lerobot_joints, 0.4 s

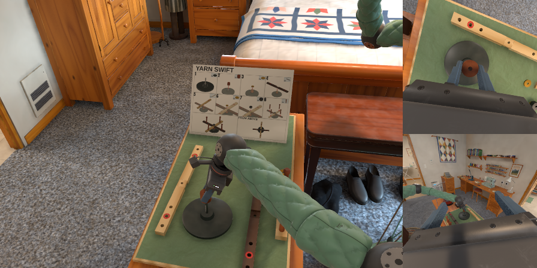R joints 54 35 -21 135 -102 58 -3, 595 -43 668, 37 93 -7, 90 -33 28, 110. L joints 53 71 -66 106 -125 70 61, 761 525 137, 36 14 -92, 38 -93 0, 34. Torso joints 815. Camera 365 1142 964, 42 -66 -62, -86 -50 -6
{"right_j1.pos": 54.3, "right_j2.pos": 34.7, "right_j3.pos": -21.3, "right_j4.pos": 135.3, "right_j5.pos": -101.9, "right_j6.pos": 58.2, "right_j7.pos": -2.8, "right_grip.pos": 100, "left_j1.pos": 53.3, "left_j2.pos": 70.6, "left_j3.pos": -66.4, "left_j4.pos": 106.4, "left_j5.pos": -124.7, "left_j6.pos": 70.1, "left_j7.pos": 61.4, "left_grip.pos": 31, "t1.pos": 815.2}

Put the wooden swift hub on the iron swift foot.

{"right_j1.pos": 54.3, "right_j2.pos": 34.7, "right_j3.pos": -21.3, "right_j4.pos": 135.3, "right_j5.pos": -101.9, "right_j6.pos": 58.2, "right_j7.pos": -2.8, "right_grip.pos": 100, "left_j1.pos": 52.1, "left_j2.pos": 70.7, "left_j3.pos": -66.6, "left_j4.pos": 106.9, "left_j5.pos": -127.3, "left_j6.pos": 68.4, "left_j7.pos": 62.9, "left_grip.pos": 18, "t1.pos": 815.1}
